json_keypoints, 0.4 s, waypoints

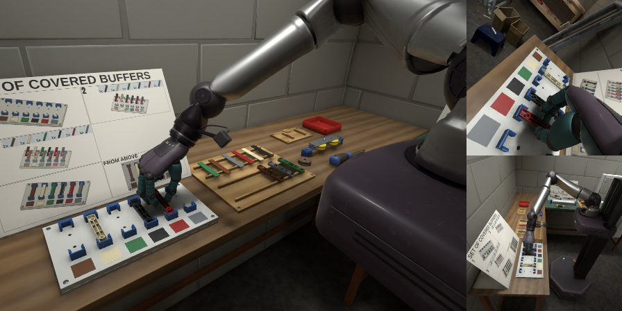R 468 250 28, 7 1 -100, -10 100 0, 10, tips 15 34 124, 23 59 125, 7 59 125, -10 42 56, -22 41 51. Base. Camera -33 405 398, 74 -50 -45, -53 -85 6
{"arm": {"points": [459.4, 249.3, 148.1, 469.6, 235.3, 28.4, 466.7, 265.1, 28.4], "thumb": [14.5, 34.0, 123.9], "index": [23.4, 58.7, 125.4], "middle": [6.5, 59.2, 125.3], "ring": [-10.2, 42.0, 56.1], "little": [-21.8, 41.4, 50.7]}, "base": [0.0, 0.0, 0.000]}

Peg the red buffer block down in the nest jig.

{"arm": {"points": [469.8, 248.5, 140.4, 470.9, 239.2, 20.4, 468.9, 259.1, 20.5], "thumb": [17.1, 50.0, 118.4], "index": [22.7, 51.0, 122.1], "middle": [5.7, 51.4, 121.6], "ring": [-10.0, 41.4, 56.4], "little": [-21.1, 40.6, 51.1]}, "base": [0.1, 0.0, 0.000]}
